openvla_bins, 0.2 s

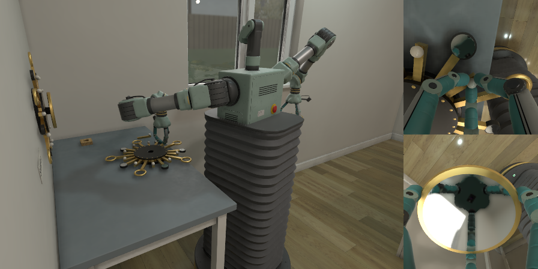R 579 -119 1630, -1 94 35, -70 24 -67, 137, tips 0 -79 147, 65 38 148, -66 39 147. L -216 39 1410, 0 94 34, 44 -31 85, 9, tips 0 14 146, 10 -5 146, -11 -5 146. Base. Camera 1404, 1 -94 -35

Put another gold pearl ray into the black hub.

128 128 128 128 128 128 219 128 128 128 128 128 128 128 128 128 128 128 128 128 128 128 0 128 128 128 128 128 128 128 128 128 128 128 128
